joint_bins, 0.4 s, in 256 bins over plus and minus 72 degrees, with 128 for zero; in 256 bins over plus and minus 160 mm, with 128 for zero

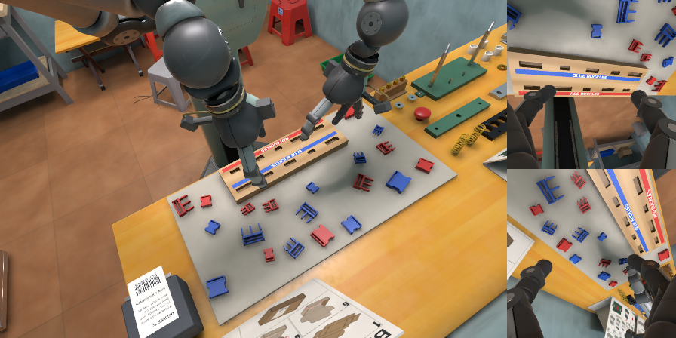R joints 137 30 -127 102 -54 41 17, 538 -118 245, 0 25 -97, -86 50 13, 90, tips 0 -58 145, 23 103 129, 0 50 146, -23 103 129. L joints 110 32 -99 102 -72 29 -95, 500 59 181, -12 -31 -94, 19 -94 28, 91, tips 0 58 146, 23 -103 129, 0 -50 147, -23 -103 129. Torso joints 656. Base. Camera 841 -244 646, -56 20 -80, 48 87 -12

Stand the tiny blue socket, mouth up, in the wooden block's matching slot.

116 144 131 135 147 120 62 128 128 135 129 128 128 128 128 117 128 128 128 128 128 102 111 116 131 115 136 127 128 120 128 128 128 128 128 139 115 128 128 128 129 128 128 128
